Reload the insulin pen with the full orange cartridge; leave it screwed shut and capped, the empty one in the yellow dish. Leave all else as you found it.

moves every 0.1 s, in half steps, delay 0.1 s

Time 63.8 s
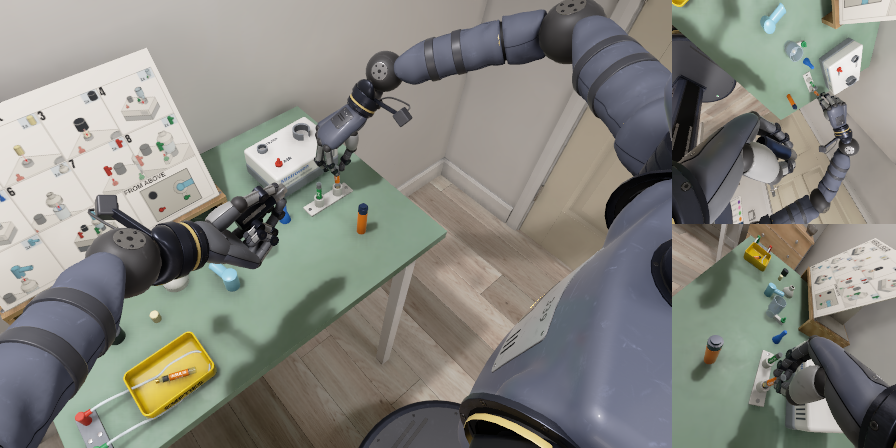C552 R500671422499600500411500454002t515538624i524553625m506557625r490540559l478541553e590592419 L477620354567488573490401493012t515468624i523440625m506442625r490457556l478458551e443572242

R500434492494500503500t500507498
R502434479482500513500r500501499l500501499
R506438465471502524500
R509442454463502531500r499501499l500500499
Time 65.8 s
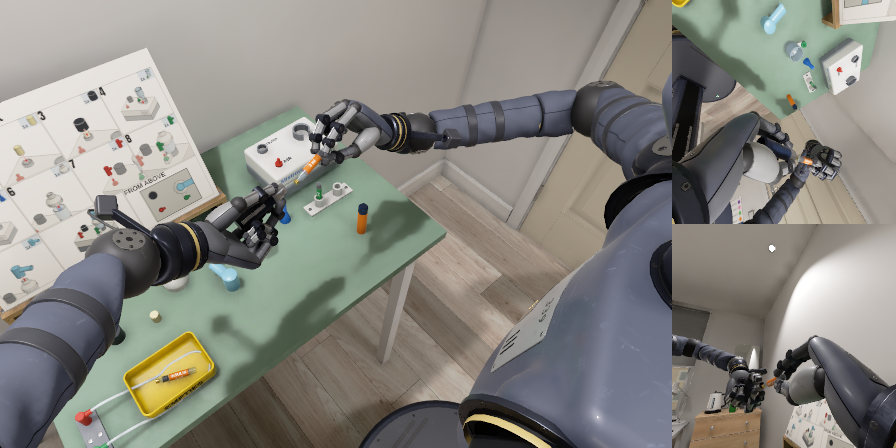C552 R495618374436511424459412522002t515538624i524553625m506557625r490543556l478542551e611624410 L477620354567488573490401493012t515468624i523440625m506442625r490457556l478458551e443572242

hold
R500500500
hold
R496500496499502501500t499506499i499498500
R493502493t499505499m500496498
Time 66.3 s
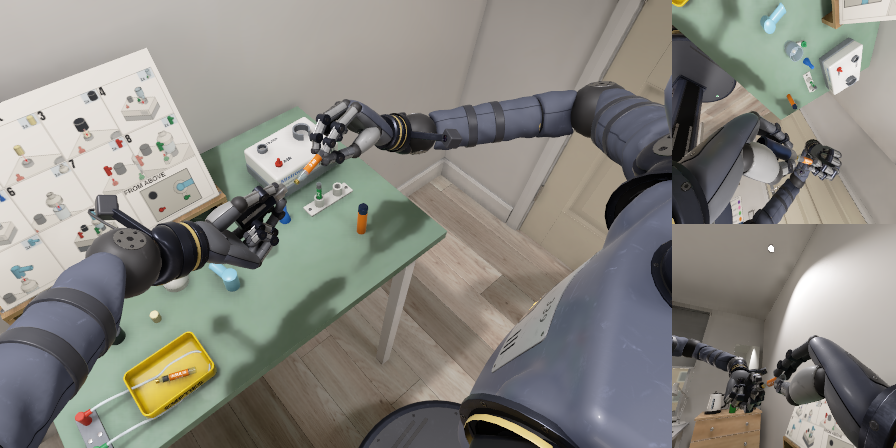C552 R495618375436511424459412522002t515538624i524553625m506557625r490543556l478542551e611624410 L477620354567488573490401493012t515468624i523440625m506442625r490457556l478458551e443572242

R491502487498504504500r500500501
R488504487498506504500i500499499l501500501
R487504485t500505498
R488502484r500500501
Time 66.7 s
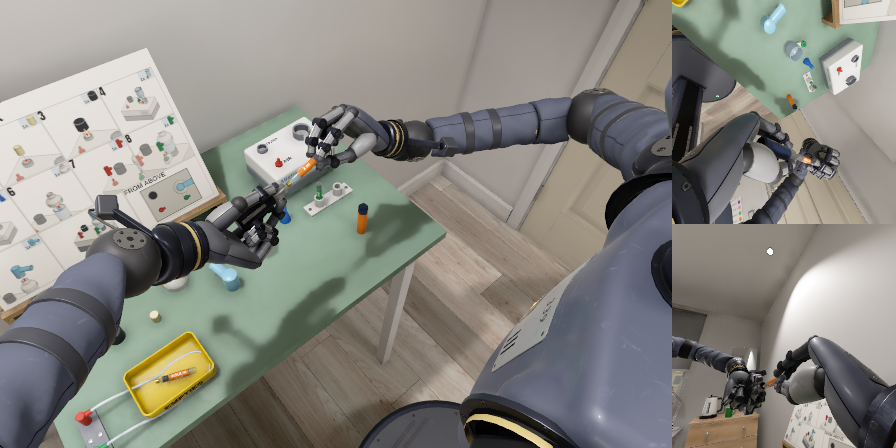C552 R493618372433508426462411525003t515537624i524553625m506557625r490543557l478542552e609628409 L477620354567488573490401493012t515468624i523440625m506442625r490457556l478458551e443572242

R488502484
R488502484t499504499l500499501
R483502478
R477504472r500499501
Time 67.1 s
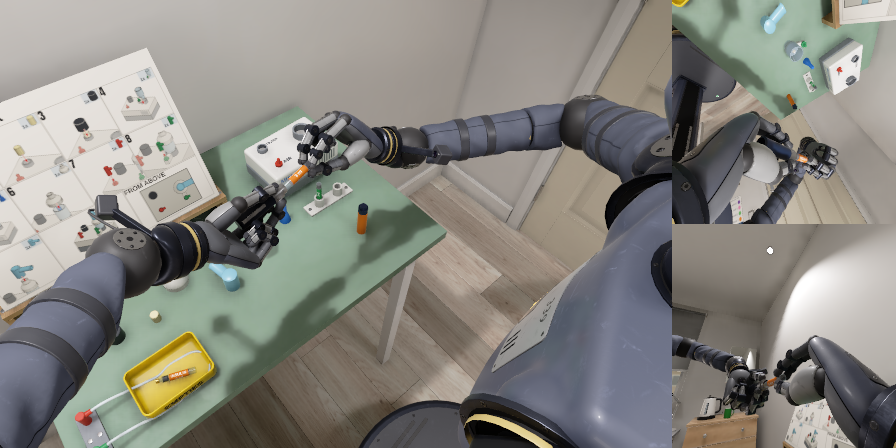C552 R490619369433508426462411525003t515537624i524553625m506557625r490543558l478541552e606630408 L477620354567488573490401493012t515468624i523440625m506442625r490457556l478458551e443572242

R474504472
R477504475m500497499
R484502479t500503499r500500501l501500501
R491502487
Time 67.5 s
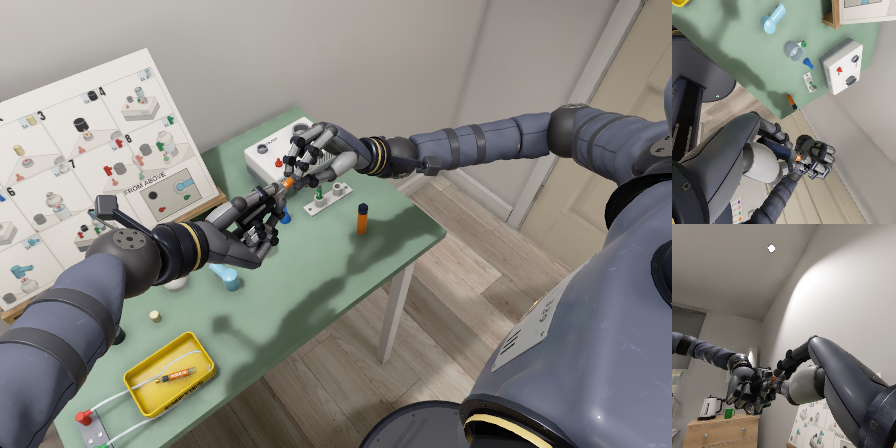C552 R485619363433508426462411525003t515537624i524553625m506557625r490542559l478541553e601634406 L477620354567488573490401493012t515468624i523440625m506442625r490457556l478458551e443572242

Rr500500501l501500501
R499500499i499500500r500500501l500500501
R500500500
hold
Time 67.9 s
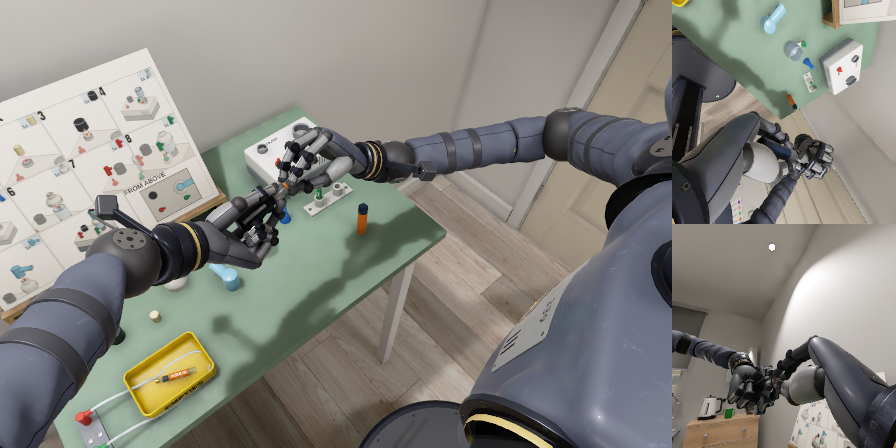C552 R484620362433508426462411525003t515537624i523554625m506557625r490542560l479540554e601634406 L477620354567488573490401493012t515468624i523440625m506442625r490457556l478458551e443572242

Rt499503499i500499500m500498499
R500500500499500499500t500501500m500499500
R500500500497500497500t500499500i500501500m500501500
R500500500499500499500t500498500i500502500m500502500
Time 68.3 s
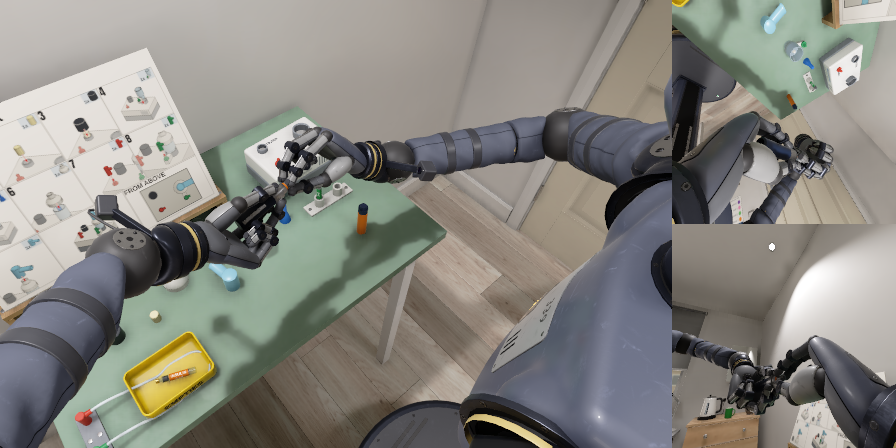C552 R484620362433508426461411525004t515536624i523554625m506557625r490542560l478540554e601634406 L477620354567488573490401493012t515468624i523440625m506442625r490457556l478458551e443572242

R501500501501500501500t500496500i500504500m500503500
R508498509t500495500i500505500m500504500
R517498519501500501500t500488500i500515500m500512500r500500502l500500502
R528500531508498500500t500489500i500514500m500511500r500498503l501498503
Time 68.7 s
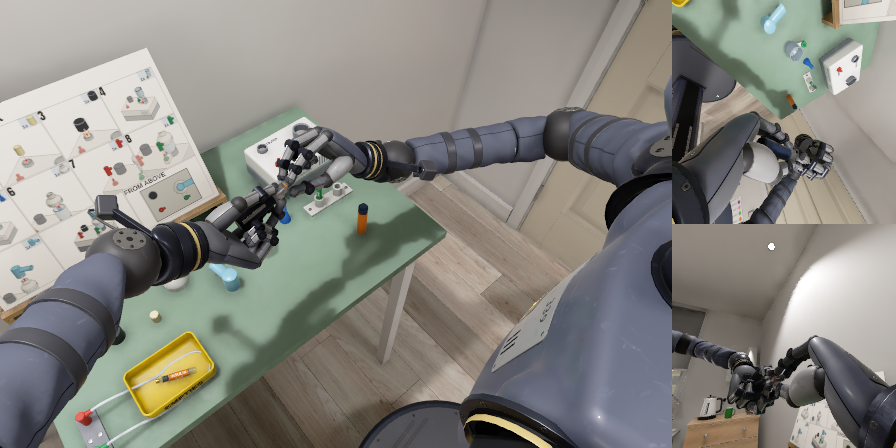C552 R485619363433508426461411525014t515532624i523559625m506562625r490542560l478540555e603633406 L477620354567488573490401493012t515468624i523440625m506442625r490457556l478458551e443572242

R535508541516498499500m500508500r500498503
R537524547534496499500t500496500i500504500r500499503l501499503
R536540546551492497500 Lt500485495m500507497
R536548546563488494500r500500502
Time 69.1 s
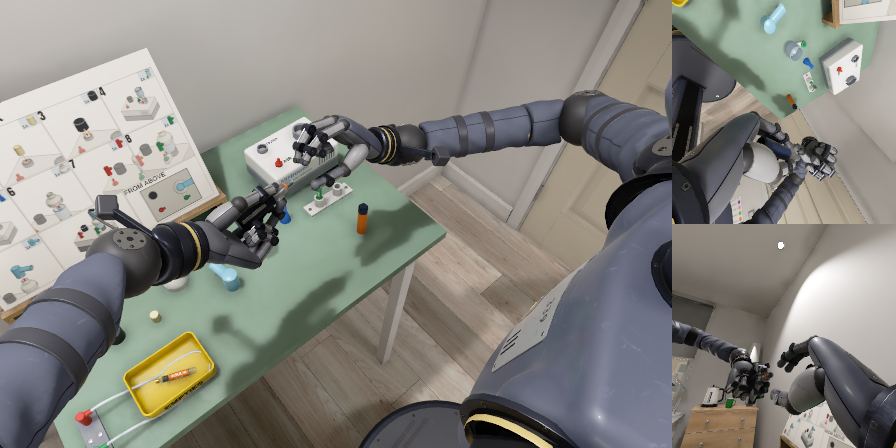C552 R492623372435522428461408507035t515522624i524572625m506572625r490540564l479539558e609622411 L478620354567488573490401493012t515468624i523440625m506442625r490457556l478458551e443572242

R536552546565484495500
R536554546566478492500
R535554544564474490500
R535554544563472489500
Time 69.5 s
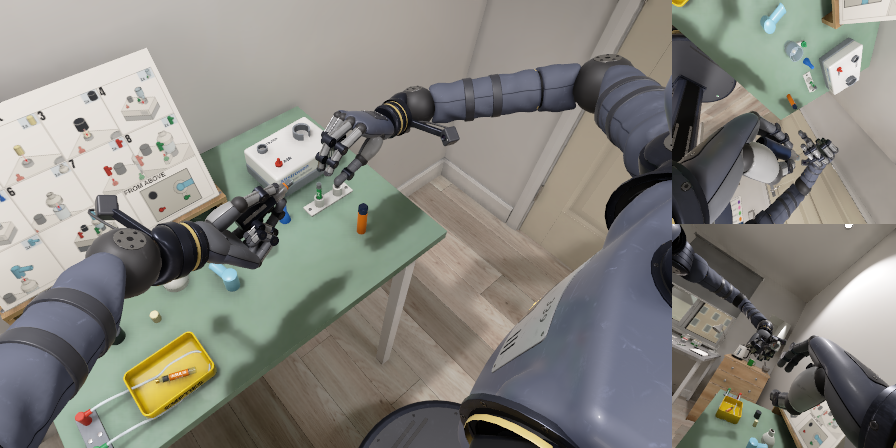C552 R501636382445558439459418460036t515521624i524572625m506572625r490540566l479539559e610610416 L478620354567488573490401493012t514468624i523440625m506442625r490457556l478458551e443572242

R535556541561470487500
R534558540559466484500
R531558540558462480500
R525558534555460477500
